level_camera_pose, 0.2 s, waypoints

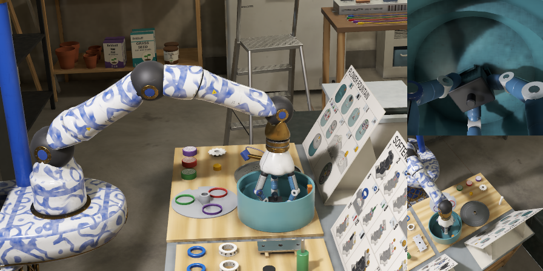R 150 836 1572, -3 100 -2, 86 4 50, 36, tips 0 -28 146, 21 12 145, -23 12 146. Base. Camera 879, -2 38 93, 100 5 0
R538709643497600498586504550036t500500500i500500500m500500500 B500500500

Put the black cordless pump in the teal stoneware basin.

R537709643497600498586504550021t500521492i480486488m522483486
